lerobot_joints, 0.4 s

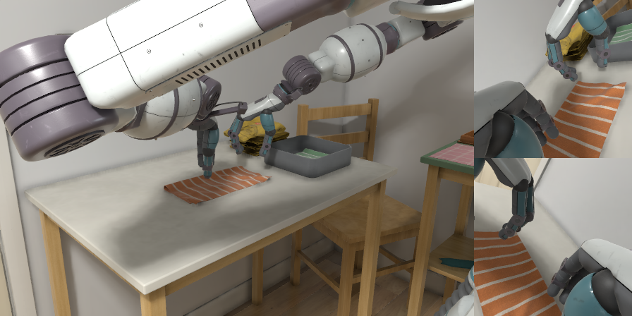R joints 84 62 -98 118 33 -39 53, 613 -193 86, 7 4 -100, 88 47 8, 47, tips 21 24 153, 30 92 155, 6 92 155. L joints 73 43 -83 114 39 -47 34, 607 -3 87, 7 -6 -100, -69 72 -9, 48, tips 21 -24 153, 30 -92 155, 6 -92 155. Torso joints 525. Camera -117 753 439, 61 -73 -30, -77 -64 0
{"right_j1.pos": 84.0, "right_j2.pos": 62.0, "right_j3.pos": -98.2, "right_j4.pos": 117.7, "right_j5.pos": 32.7, "right_j6.pos": -39.0, "right_j7.pos": 53.0, "right_grip.pos": 40, "right_thumb_x.pos": 21.3, "right_thumb_y.pos": 24.2, "right_thumb_z.pos": 153.2, "right_index_x.pos": 30.0, "right_index_y.pos": 91.9, "right_index_z.pos": 154.6, "right_middle_x.pos": 5.8, "right_middle_y.pos": 92.1, "right_middle_z.pos": 154.6, "left_j1.pos": 72.7, "left_j2.pos": 43.0, "left_j3.pos": -83.2, "left_j4.pos": 113.8, "left_j5.pos": 38.7, "left_j6.pos": -47.5, "left_j7.pos": 34.1, "left_grip.pos": 40, "left_thumb_x.pos": 21.1, "left_thumb_y.pos": -24.2, "left_thumb_z.pos": 153.2, "left_index_x.pos": 30.0, "left_index_y.pos": -92.0, "left_index_z.pos": 154.7, "left_middle_x.pos": 5.8, "left_middle_y.pos": -92.4, "left_middle_z.pos": 154.7, "t1.pos": 525.2}

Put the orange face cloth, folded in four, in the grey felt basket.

{"right_j1.pos": 87.1, "right_j2.pos": 60.2, "right_j3.pos": -100.9, "right_j4.pos": 114.4, "right_j5.pos": 40.0, "right_j6.pos": -35.4, "right_j7.pos": 44.2, "right_grip.pos": 41, "right_thumb_x.pos": 21.4, "right_thumb_y.pos": 24.0, "right_thumb_z.pos": 153.3, "right_index_x.pos": 30.0, "right_index_y.pos": 92.9, "right_index_z.pos": 154.6, "right_middle_x.pos": 5.8, "right_middle_y.pos": 93.1, "right_middle_z.pos": 154.6, "left_j1.pos": 75.0, "left_j2.pos": 42.2, "left_j3.pos": -85.4, "left_j4.pos": 112.1, "left_j5.pos": 44.4, "left_j6.pos": -45.4, "left_j7.pos": 27.4, "left_grip.pos": 41, "left_thumb_x.pos": 21.1, "left_thumb_y.pos": -23.2, "left_thumb_z.pos": 153.2, "left_index_x.pos": 30.0, "left_index_y.pos": -93.0, "left_index_z.pos": 154.7, "left_middle_x.pos": 5.9, "left_middle_y.pos": -92.5, "left_middle_z.pos": 154.6, "t1.pos": 525.3}
